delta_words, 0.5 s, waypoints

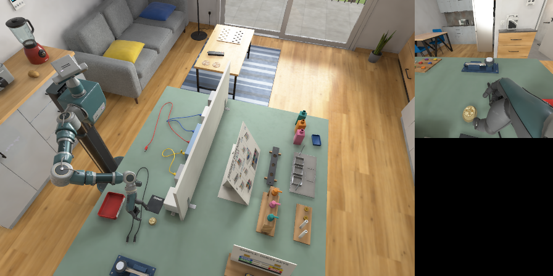R -372 1361 489, 56 78 -28, -45 0 -89, 32, tips 15 14 124, 15 79 125, 7 43 74, -10 41 66, -21 39 59. Base. Camera 2289, -1 80 60, 100 1 0

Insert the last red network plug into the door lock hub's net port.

R left 4 up 3 away 29 cw 4 tipleft 1 close 16t500513500i500487500m500501500r500500500l500500499 B500500500
